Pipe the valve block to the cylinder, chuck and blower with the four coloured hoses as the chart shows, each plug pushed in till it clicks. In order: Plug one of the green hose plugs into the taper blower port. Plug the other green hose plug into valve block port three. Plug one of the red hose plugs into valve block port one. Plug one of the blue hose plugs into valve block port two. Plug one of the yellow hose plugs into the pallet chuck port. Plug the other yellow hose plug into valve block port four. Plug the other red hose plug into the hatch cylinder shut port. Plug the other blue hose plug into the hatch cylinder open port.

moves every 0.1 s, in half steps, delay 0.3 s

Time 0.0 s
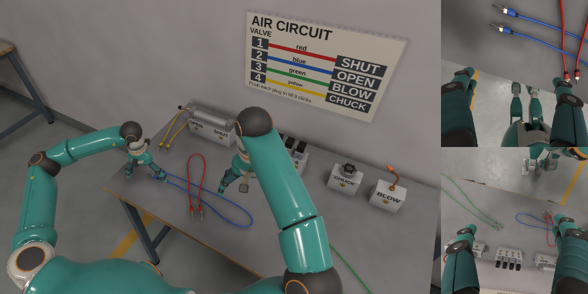C547 R512656355500600501403499525126t500425646i512574647m488574647e532629289 L421723422500600499597500476126t500575645i512426647m488426647e350679402

hold
B502498500
B506493501
B511487503
B516481505
B521475506
B525471506
B528468507
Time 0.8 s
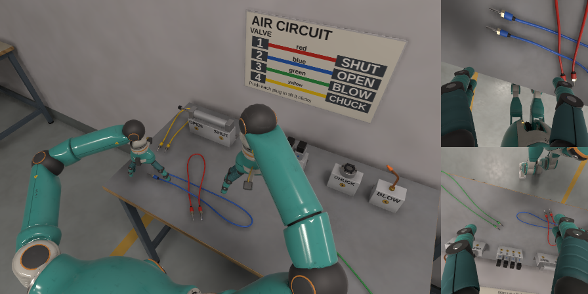C547 R515656357500600501403500524126t500425646i512574647m488574647e535629291 L424723424501600500597499476126t500575645i512426647m488426647e353679404

B530466507
B530466508
B529467508
B527469507
B524472506
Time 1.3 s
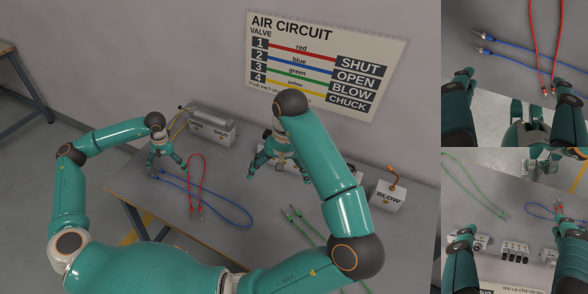C547 R534656370500600501402499522126t500425646i512574647m488574647e554629303 L441723435500600500598500479126t500575645i512426647m488426647e369679411

B520477505
B516482504
B510488502
B504495501
hold
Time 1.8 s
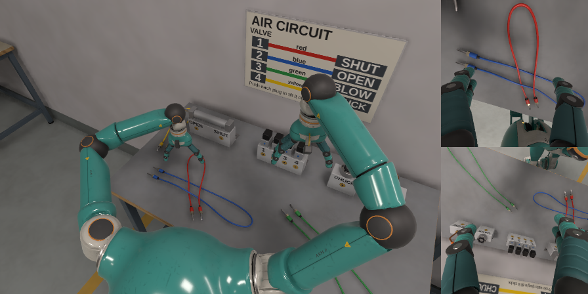C547 R550656382499600501402499519126t500425646i512574647m488574647e572629316 L456723444500600499598500481126t500575645i512426647m488426647e385679420

hold
hold
hold
R502510501t500502500i500498500m500498500
R500518500t500511500i500489500m500489500
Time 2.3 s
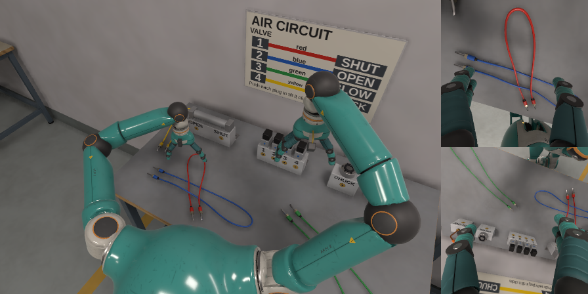C547 R552656383500600501402499519126t500425646i512574647m488574647e576629319 L457723445500600500598500481126t500575645i512426647m488426647e388679421

R498514499t500512500i500488500m500488500
Rt500511499i500489499m500489499
Rt500508499i500490499m500490499
Rt500506500i500489500m500489500
Rt500506500i500488500m500488500
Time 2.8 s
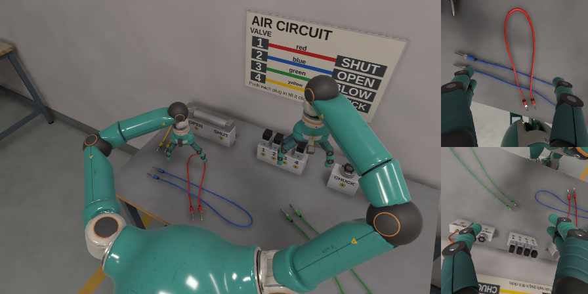C547 R552659383500600501402499519107t500437646i512561647m488561647e577630318 L458723446500600499598500481126t500575645i512426647m488426647e388679421

Rt500506500i500487500m500487500
Rt500507500i500488500m500488500
Rt500508500i500488500m500488500
R497500501501496503500t500508500i500488500m500488500
R494502501501492506500t500509500i500488500m500488500
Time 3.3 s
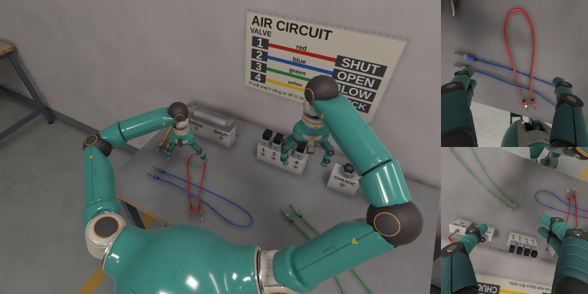C547 R552659383499600501402499519084t500446646i512546646m488546646e577630318 L458723446500600499598500481126t500575645i512426647m488426647e388679421

R490504501502490508500t500509500i500488500m500488500e503502495
R485506502503484511500t500509500i500488500m500488500e501500491
R477506503506480513500t500511500i500489500m500489500e502502492
R475506503507476516500t500512500i500495500m500495500e505504491
R470506503509472520500t500512500i500496500m500496500e508506491
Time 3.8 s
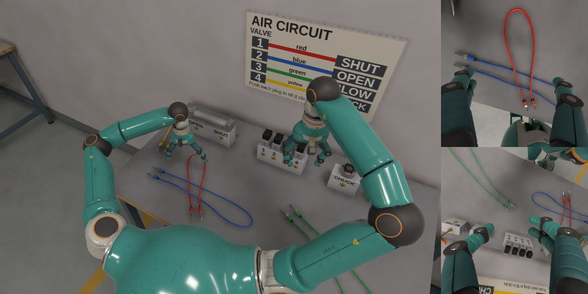C547 R550659383495600502401494513054t500458646i512529647m488529647e578630318 L458723446500600500598500481126t500575645i512426647m488426647e388679421

R465504504511470523500t500512500e509508489
R462502505514468527500t500504499i500495499m500495499e510508487
R457500504517464529500t500501500i500499500m500499500e511508486
R455496505521462531500t500503499i500498499m500498499e511510486
R452492506524464533500t500512497i500493498m500493498e513512487
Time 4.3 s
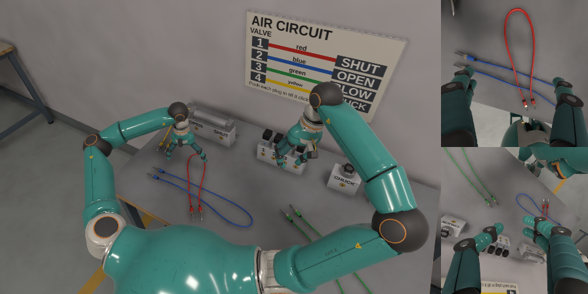C547 R542661384476597506404477487029t500474646i512521647m488521647e579631316 L458723446500600499598500481126t500575645i512426647m488426647e388679421

R449486506528464534500t500504500i500501500m500501500e514514485
R449480506532464536500t500504499i500498499m500498499e514514485
R451476507535466538500t500497502i500504502m500504502e516516486
R453470511541470539500i500503501m500503501e517518484
R457462513546474540500e517520484
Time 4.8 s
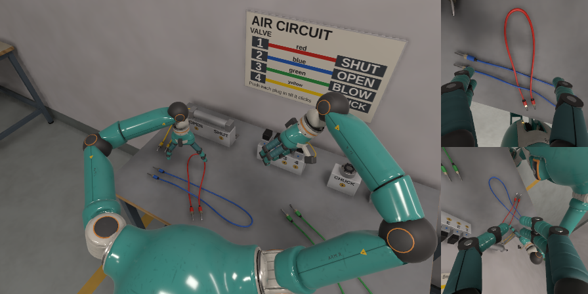C547 R527657386442580514428458445019t500481644i512517646m488517646e583635311 L458723446500600499598500481126t500575645i512426647m488426647e388679421

R463456515547478538500e517520487
R468452518549484539500e519520488
R476450523551492539500e520522486
R488450528552500537500e520524486
R500452535551508536500e521526489
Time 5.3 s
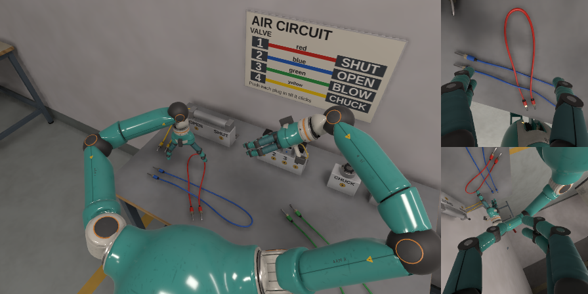C547 R516647390417550523456466417024t500479646i512520647m488520647e586638308 L458723446500600500598500481126t500575645i512426647m488426647e388679421

R513454541548516532500e520526491
R525462548544526527500e520526494
R537472555539534524500e521528496
R548486563532540517500e521530501
R562506571522548511500e520530503
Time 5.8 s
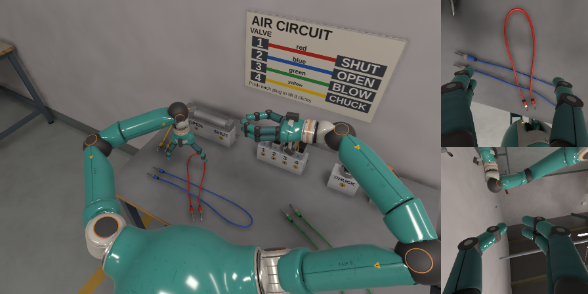C547 R516632401411502546454496411024t500479646i512520647m488520647e592646305 L458723446500600499598500481126t500575645i512426647m488426647e388679421

R575528577510554506500e520530505
R582554576498554499500e523530509
R584578573486552492500e521530515
R583598567475548487500e520530517
R577616554464544485500e516528519
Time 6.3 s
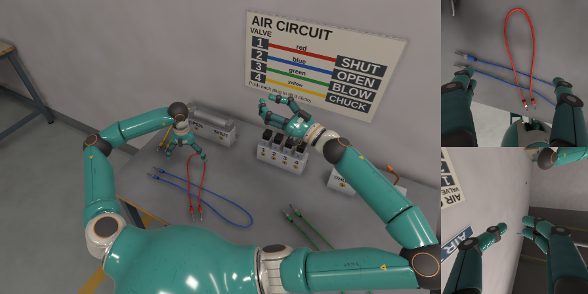C547 R535636421440486579420504440024t500479646i512520647m488520647e598654306 L458723445500600500598500481126t500575645i512426647m488426647e388679421

R570628538458538481500e515526521
R562634521453530481500e514524523
R551636505449522480500e513522524
R542636493445516478500e510518525
R532630478445508478500e509520527
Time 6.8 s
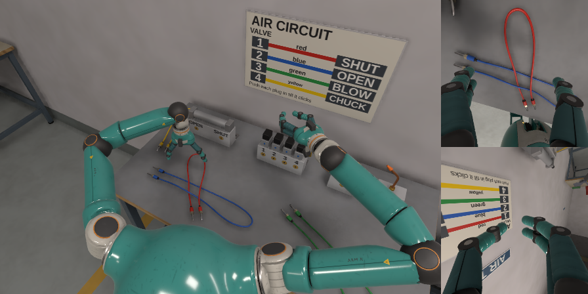C547 R554665434470517594405503470024t500479646i512520647m488520647e601660310 L458723446500600500598500481126t500575645i512426647m488426647e388679421

R524624465446504481500
R516610456448498482500
R511604448448494482500
R507590443449492483500
R503578441452490487500
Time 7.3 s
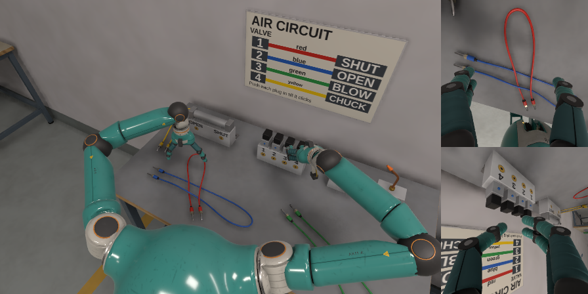C547 R564705427487568572404508475024t500479646i512520647m488520647e605666318 L458723446500600500598500481126t500575645i512426647m488426647e388679421

R502566440455486489500
R499554441460484489500e501506522
R498544442463486491500e500502519
R499534448466486494500
R500530453471486494500
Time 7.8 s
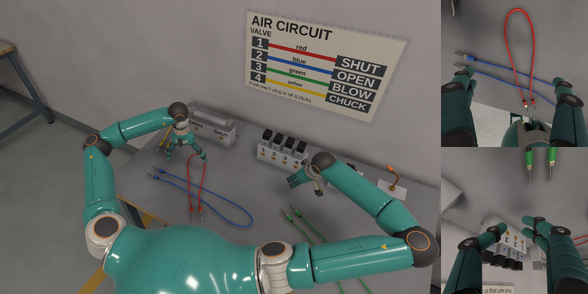C547 R565724412491592539408507462024t500479646i512520647m488520647e606669323 L458723446500600500598500481126t500575645i512426647m488426647e388679421

R499522460475488494500
R498514466479490496500
R500510474482492498500
R500508481487494499500
R500506488492496498500
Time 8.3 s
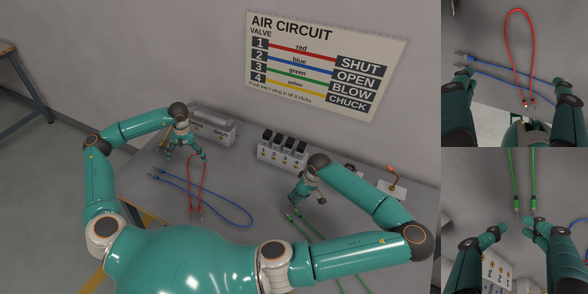C547 R565733398493599512413500450024t500479646i512520647m488520647e606670326 L458723446500600499598500481126t500575645i512426647m488426647e388679421

hold
hold
R503520499
R507540500501500503500
R507550500
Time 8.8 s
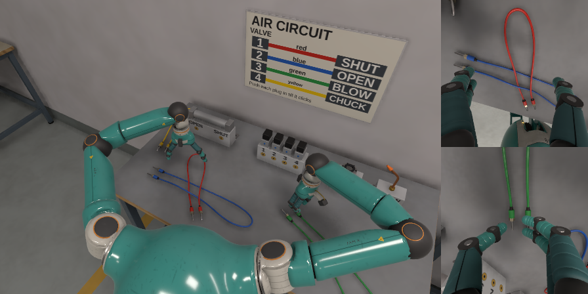C547 R565734394494600503416497446024t500479646i512520647m488520647e606671328 L458723446500600499598500481126t500575645i512426647m488426647e388679421

R504550500
R500546500
R500536500e499504509
R500526500
R500518500
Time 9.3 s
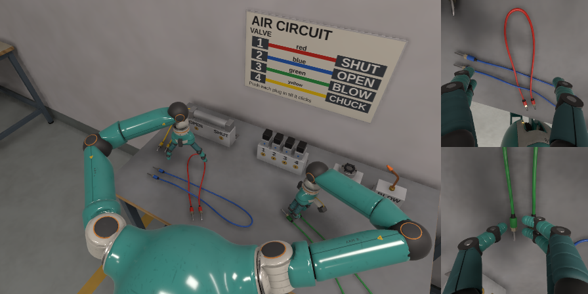C547 R566745394493600503416496446024t500479646i512520647m488520647e607673329 L458723446500600499598500481126t500575645i512426647m488426647e388679421

R500512500
hold
hold
Rt500503500i500496500m500496500
Rt500504500i500495500m500495500
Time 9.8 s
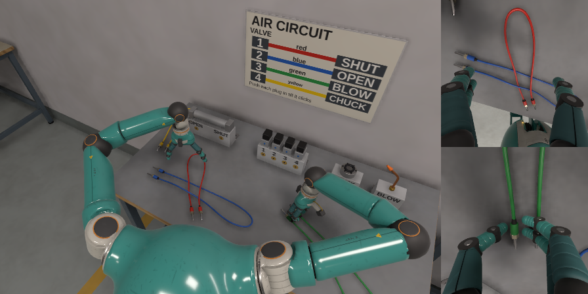C547 R566750394494600504416497447023t500480645i512520647m488520647e607674330 L457723445500600500598500481126t500575645i512426647m488426647e388679421

hold
Rt500504500i500495500m500495500
Rt500504501i500495500m500495500
Ri500495500m500495500
Rt500504500i500495500m500495500
Rt500499500i500495500m500500499
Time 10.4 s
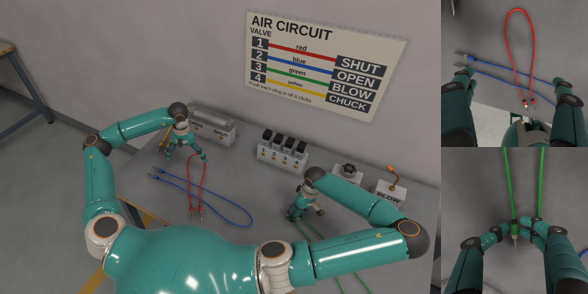C547 R566750394494600504416497447013t500484645i512515646m488514647e607674330 L457723445500600499598500481126t500575645i512426647m488426647e388679421

Rt500501500i500499500m500498499
Rt500509497i500495498m500493497
Rt500517493i500491495m500487495
Rt500521490i500486493m500484493
Rm500484493
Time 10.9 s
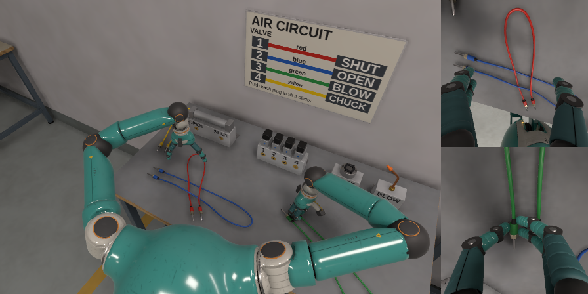C547 R566750394494600504416497447010t500485645i512511647m488512647e607674330 L457723445500600499598500481126t500575645i512426647m488426647e388679421

R499498497
R499490497501500503500
R500478500507500504500
R501468498512500507500
R502462497515500509500
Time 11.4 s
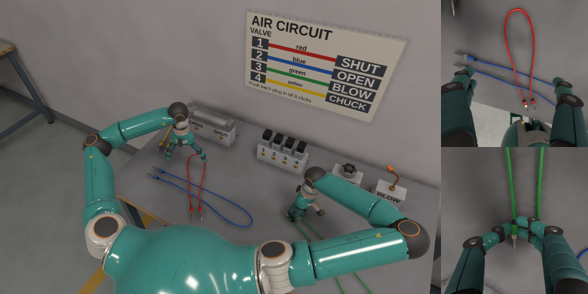C547 R566750394493600503416496446007t500487644i512510646m488512646e607674330 L458723446500600499598500481126t500575645i512426647m488426647e388679421

R501462498517500510500
R500476500
R500492500502500504500
hold
R502500501500500500500
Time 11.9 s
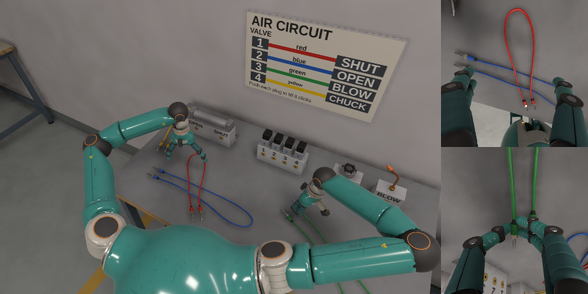C547 R566741394486598516416497446007t500487644i512510646m488512646e605668319 L458723445500600500598500481126t500575645i512426647m488426647e388679421

R504500498 Lt500496500i500504500m500504500
R520490494502506501500 Lt500488500i500512500m500512500
R541480490505512503500 Lt500488500i500512500m500512500
R564472488508520502500 Lt500490500i500511500m500511500
R581468482508530502500 Lt500493500i500511500m500511500
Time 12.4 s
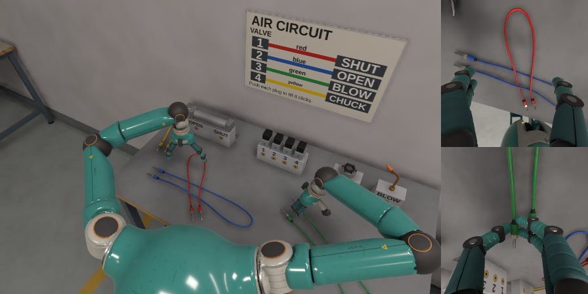C547 R567740394485598516416496446007t500487644i512510646m488512646e605668319 L458723446500600499598500481126t500573646i512428647m488428647e388679421

R593470482506540501500e479480438 Lt500494500i500511500m500511500
R596478481503548499500 Lt500494500i500511500m500511500
R596486481499554497500 Lt500494500i500511500m500511500
R596494481495558497500 Lt500493500i500511500m500511500
R596498481490560496500 Lt500492500i500511500m500511500
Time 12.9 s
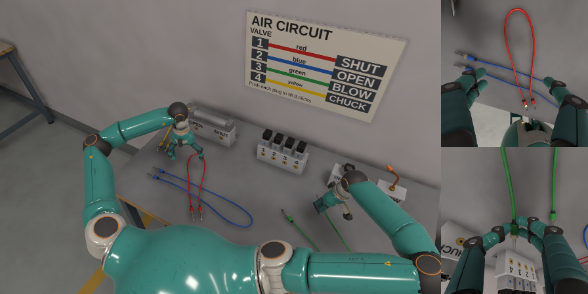C547 R587733390489596526404497471007t500487644i512510646m488512646e601661303 L458723445500600499598500481094t500558646i512447647m488447647e388679421

R596502481488556497500 Lt500491500i500512500m500512500
R599506483484552500500 Lt500491500i500512500m500512500
R601510484479546504500 Lt500491500i500512500m500512500
R597520491477534507500 Lt500492500i500512500m500512500
R586530497476522509500 Lt500489500i500512500m500512500
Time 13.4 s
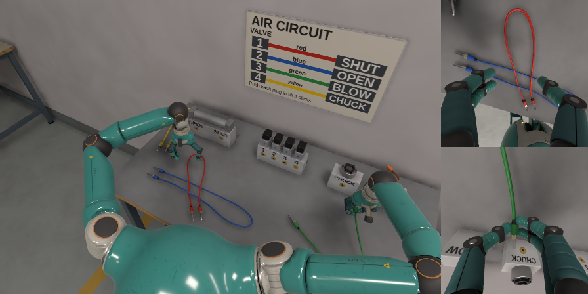C547 R617732384505598518404499529007t500487644i512510646m488512646e600660302 L458723445500600500598500481064t500546646i512465647m488465647e388679421

R562540505482512506500 Lt500488500i500506500m500506500
R536544515492504502500 Lt500488500i500505500m500505500
R514528511 Lt500487500
Lt500493498i500507498m500507498
Lt500496500i500501500m500501500
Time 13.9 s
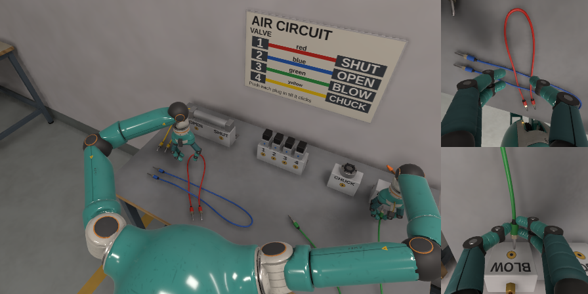C547 R636740384500600501411499546007t500487644i512510646m488512646e605668316 L458723446500600500598500481036t500531646i512478647m488478647e388679421

Lt500498500
hold
Lt500498500
Rt500521490i500484493m500482492 Li500499500m500499500
R506496506497502501500t500523488i500482492m500480491
R512492515t500524487i500482491m500479490
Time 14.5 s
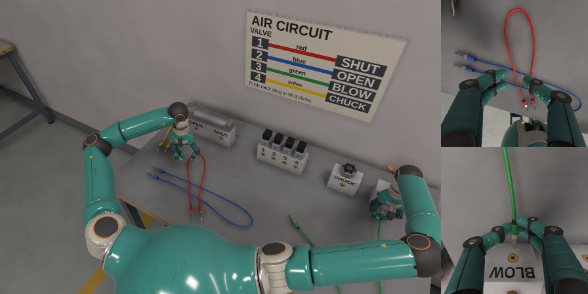C547 R637742384501600501411500546007t500487644i512510646m488512646e606669317 L458723446500600500598500481025t500522646i512480647m488480647e388679421

R514494520497502501500
R512498519
R510500518
R511500516
R514500520
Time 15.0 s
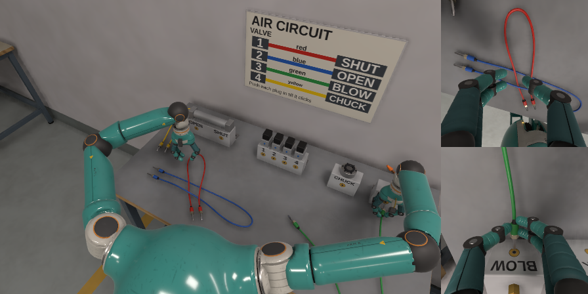C547 R639741388500600499412500548006t500488644i512510646m488512646e606672322 L458723446500600499598500481025t500521646i512480647m488480647e388679421

R517500527
R517500527
R519500530
R516500528
R517498529
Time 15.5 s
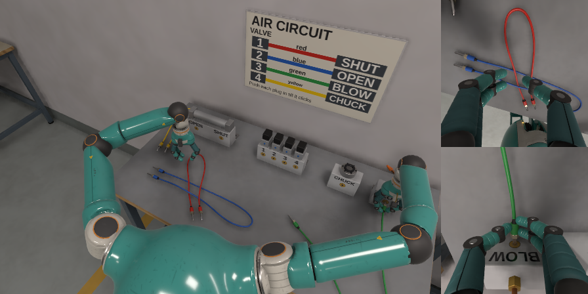C547 R643741392500600498412500547006t500488644i512510646m488512646e607676329 L457723445500600500598500481025t500521646i512480647m488480647e388679421

R512500522
R508500514504500498500
R505500508
R498500499
R497500498
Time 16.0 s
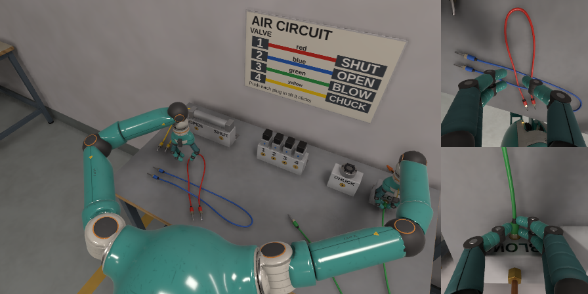C547 R644741395499600497412501547006t500488644i512510646m488512647e607678333 L457723445500600500598500481025t500521646i512480647m488480647e388679421

R498500499
hold
hold
hold
hold
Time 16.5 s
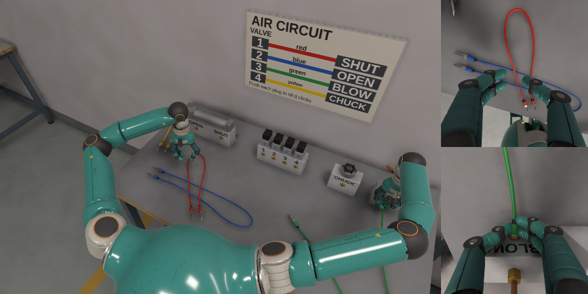C547 R644741395500600499412501547006t500488644i512510646m488512647e607677330 L458723446500600499598500481025t500521646i512480647m488480647e388679421

R498500499
R497500498
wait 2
Rt500521489i500483492m500481491
Rt500511494i500493496m500490495
Rt500497500i500505500m500503499
Rt500491501i500510501m500508500
Rt500491501i500511501m500509500
Rt500491502i500508501
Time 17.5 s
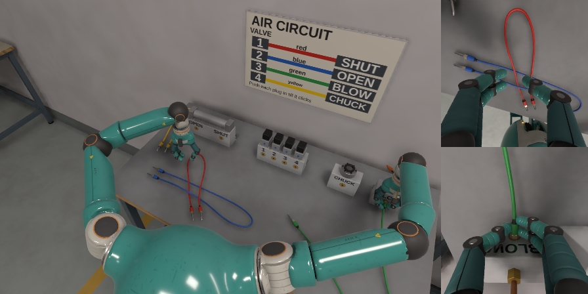C547 R644741395500600500412501547008t500487644i512511646m488513646e607676330 L458723446500600499598500481025t500521646i512480647m488480647e388679421

Rt500497501i500503500m500503500
hold
R496490495m500499500
R484470488500496500500
R460458480500488500500
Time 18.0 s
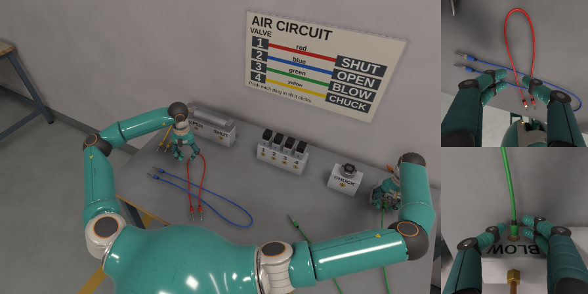C547 R643741395500600499412501547026t500478646i512521647m488521646e607676330 L458723446500600499598500481025t500521646i512480647m488480647e388679421

R429462478502476501500
R405472479503466502500
R392484481503460502500
R386492484502456501500
R383498487502454504500
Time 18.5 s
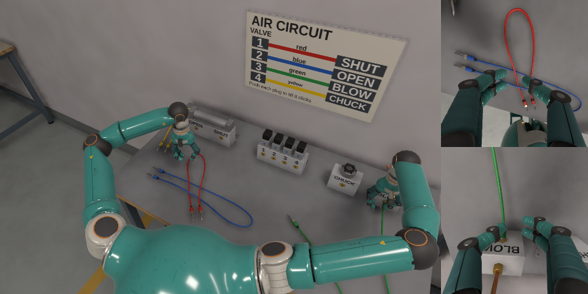C547 R629732390500600501405500532025t500478646i512521646m488520646e606669319 L458723445500600499598500481025t500521646i512480647m488480647e388679421

R382502489502454504500e495492478
R384502490502454504500
R383502492502456504500
R382504489501458506500
R382504489501462506500
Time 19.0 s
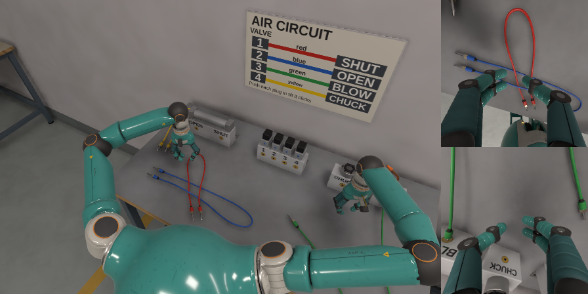C547 R598731386499600503400499490025t500478646i512521646m488520646e603664311 L458723446500600499598500481025t500521646i512480647m488480647e388679421

R386506491501470503500
R399512492501478503500
R423520492501484503500
R451522496501490503500
R478512498
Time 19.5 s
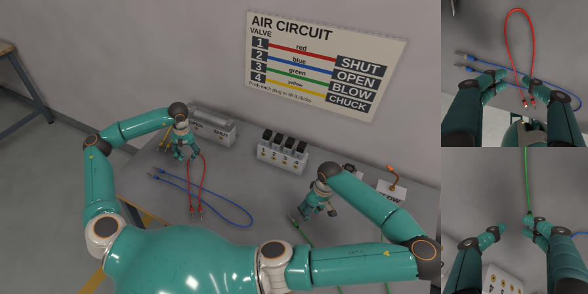C547 R567733384496600503408497460025t500478646i512521646m488520646e605666317 L458723446500600499598500481025t500521646i512480647m488480647e388679421

hold
hold
hold
hold
hold
R502500501
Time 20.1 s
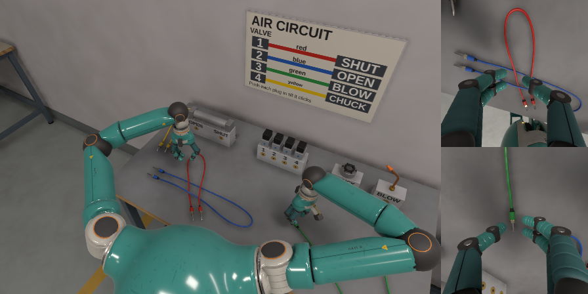C547 R560736383494600503410497456025t500478646i512521646m488520646e605668320 L458723446500600500598500481025t500521646i512480647m488480647e388679421

hold
R502502501
hold
R500500500
R500502500
R500516500498500499500
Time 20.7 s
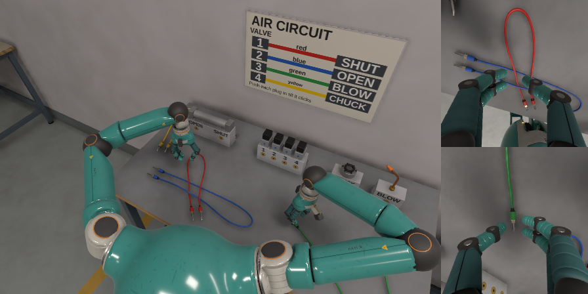C547 R561736383494600503410496456025t500478646i512521646m488520646e605668320 L458723446500600499598500481025t500521646i512480647m488480647e388679421

R501534498497498498500
R503544499497498498500
R503544499498498499500
R501540498
R499532497
R500524500
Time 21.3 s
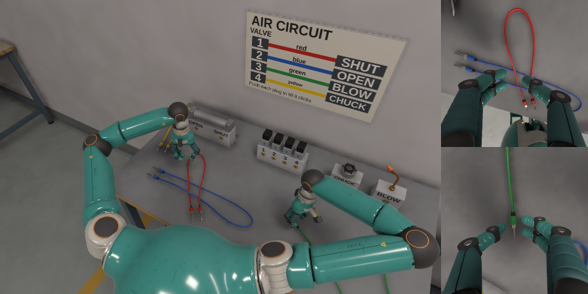C547 R561742383496600501411497455025t500478646i512521646m488520646e606670323 L458723446500600499598500481025t500521646i512480647m488480647e388679421

R500518500
R500510500
hold
hold
Rt500503500i500497500m500497500
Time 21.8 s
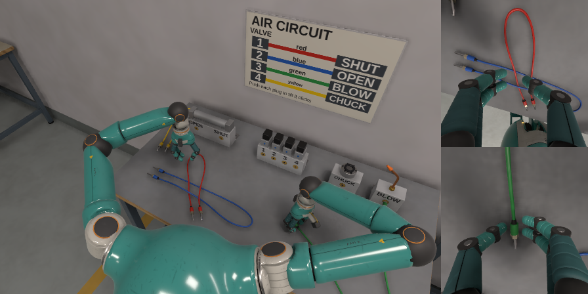C547 R561750383496600502411497455024t500479645i512521646m488520646e607672324 L458723445500600500598500481025t500521646i512480647m488480647e388679421

Rt500504500i500495500m500496500
Rm500496500
Rt500504500i500495500m500496500
Rt500504500i500495500m500496500
Rt500504500i500495500m500496500
Rt500504500i500495500m500495500
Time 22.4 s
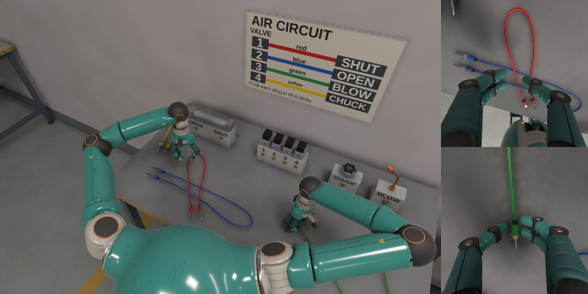C547 R562750383497600502411498455018t500481645i512516646m488517646e607672325 L458723445500600499598500481025t500521646i512480647m488480647e388679421

Rt500504500i500495500m500495500
Rt500504500i500495500m500498500
Rt500499500i500495500m500501500
Rt500507498i500495498m500494498
Rt500515494i500490495m500488495
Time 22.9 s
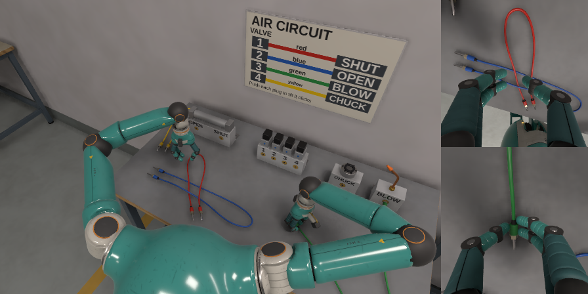C547 R562750383497600502411498455010t500484645i512510647m488512647e607672325 L458723445500600500598500481025t500521646i512480647m488480647e388679421

Rt500522490i500485492m500483492
R498500499m500484493
R498492499i500486493
R500480500507500504500t500519491
R501468498514500508500
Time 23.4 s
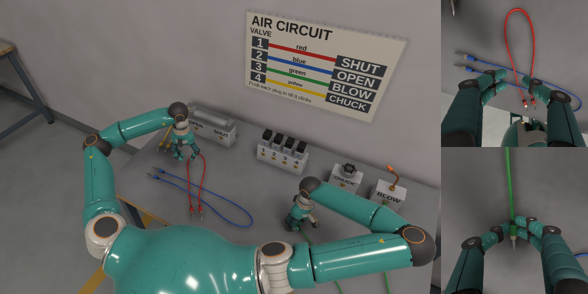C547 R562750383496600502411498455007t500485645i512508646m488511646e607672325 L458723445500600499598500481025t500521646i512480647m488480647e388679421

R500462496519500511500
R499462497522500511500
R501474498515500507500
R500490500505500503500
hold
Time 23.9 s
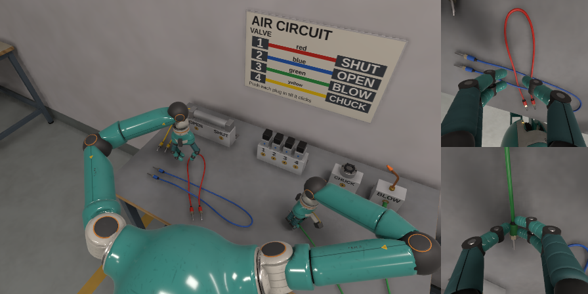C547 R561744383491599510411496454007t500485645i512508646m488511646e605667316 L458723446500600500598500481025t500521646i512480647m488480647e388679421

hold
R497488517503506502500
R491474537508514502500
R486466557508526502500
R479464572508538502500
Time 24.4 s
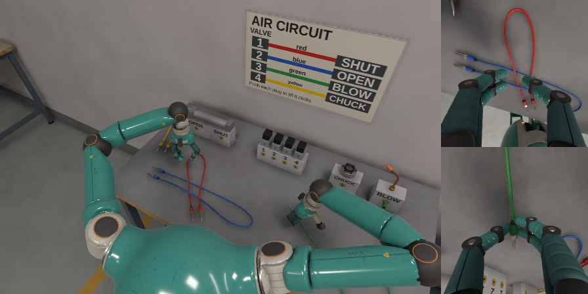C547 R561741383488598517411497454007t500485645i512508646m488511646e603663311 L458723446500600499598500481025t500521646i512480647m488480647e388679421

R478470582503548499500
R476480589498558496500e504544627
R474490588492564498500e492544636
R476496586488564497500e475538637
R477504587483562501500e463536630
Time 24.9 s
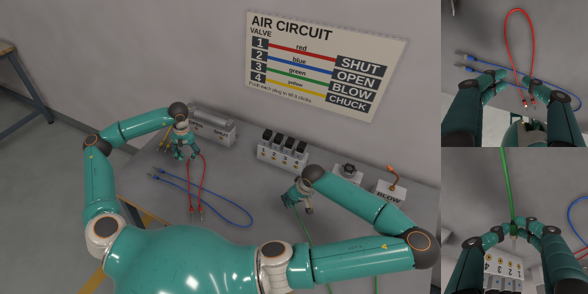C547 R557733399492597525402497481007t500485645i512508646m488511646e606670325 L458723445500600500598500481025t500521646i512480647m488480647e388679421

R478510590479556504500e453530619
R481522589477544507500e448528604
R487532583479528508500
R499538563487514506500
R508544537493506503500
